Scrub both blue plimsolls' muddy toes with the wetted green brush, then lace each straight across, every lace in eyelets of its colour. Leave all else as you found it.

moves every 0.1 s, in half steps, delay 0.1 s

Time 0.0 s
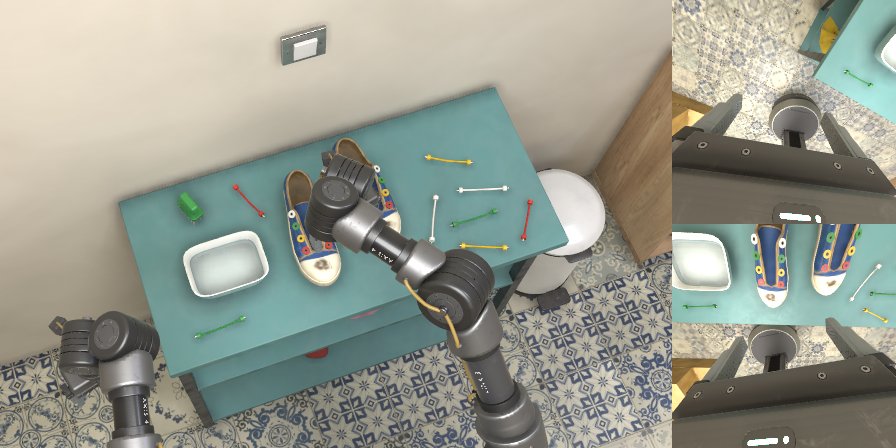C567 R513911417500600500583500556110e555853369 L412913346500600500582500557110e439853288

hold
R500498500 L500498500
R500490500e500492500 L500490500e500492500
R500482500e502480500 L500482500e500480500
R500470500e502470502 L500470500e498470498
R502462498e502462502 L500462498e498462498
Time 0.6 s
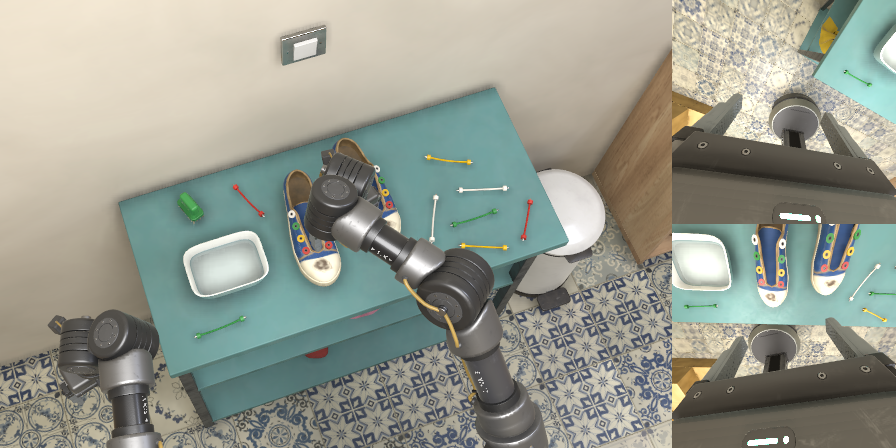C567 R513910417500600500583500556110e555851369 L412912346500600500582500557110e439851289

R500454498e498456500 L500454500e500456500
R500446500e492454496 L500446500e506452504
R500440500e494450494 L500440500e512450505
R500444500e498450498 L502442500e508448504
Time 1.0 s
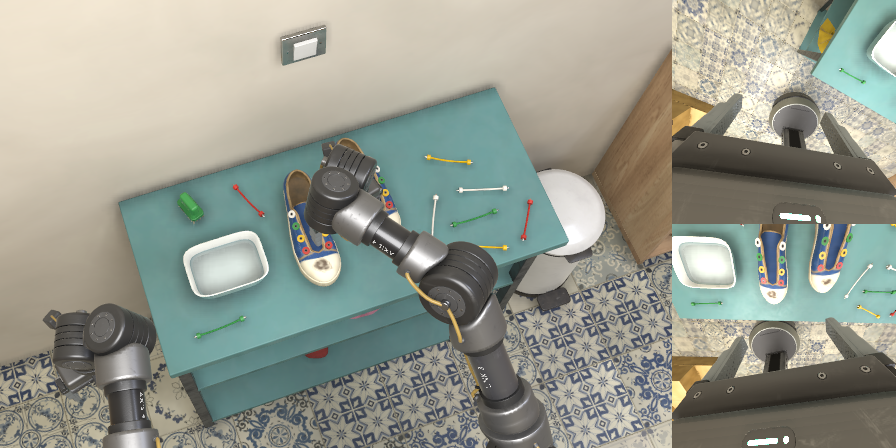C567 R513899417500600500583500556110e554841368 L412902346500600500582500557110e440840289

R500446500e502450500 L502448500e504450502
R500448500e502450500 L500448500e502450500
R500448500e502450500 L498450500e500450500
R500450500e502450500 L500450500e500450498
